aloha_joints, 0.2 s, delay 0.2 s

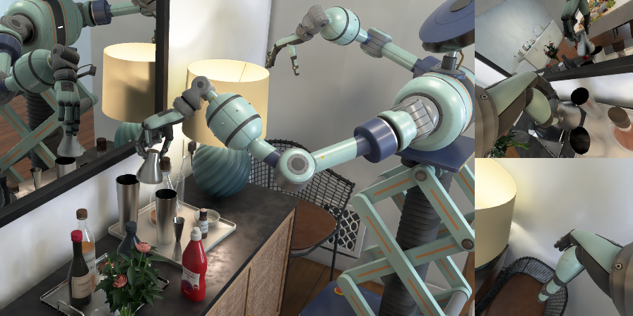R joints 103 15 -76 88 -114 96 -112, 592 5 395, 0 0 -100, 100 0 0, 96, tips 15 -12 123, 21 106 124, 4 106 125, -13 107 122. L joints 51 56 -14 79 20 -92 37, 577 654 276, 0 17 -98, -60 -78 -14, 28, tips 16 -24 124, 23 -66 126, 5 -67 125, -10 -43 56. Torso joints 283. Camera -317 1546 862, 52 -75 -42, -80 -60 8
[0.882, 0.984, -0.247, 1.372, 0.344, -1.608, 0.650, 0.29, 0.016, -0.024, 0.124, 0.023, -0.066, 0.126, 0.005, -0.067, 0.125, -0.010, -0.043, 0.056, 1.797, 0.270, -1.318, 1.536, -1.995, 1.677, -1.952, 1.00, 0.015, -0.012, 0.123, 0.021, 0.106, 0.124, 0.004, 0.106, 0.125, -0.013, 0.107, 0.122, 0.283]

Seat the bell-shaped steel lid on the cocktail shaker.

[0.991, 0.908, -0.314, 1.228, 0.235, -1.555, 0.659, 0.14, 0.019, -0.057, 0.112, 0.021, -0.048, 0.119, 0.005, -0.051, 0.119, -0.010, -0.043, 0.056, 1.797, 0.270, -1.318, 1.536, -1.994, 1.677, -1.952, 1.00, 0.015, -0.012, 0.123, 0.021, 0.106, 0.124, 0.004, 0.106, 0.125, -0.013, 0.107, 0.122, 0.283]
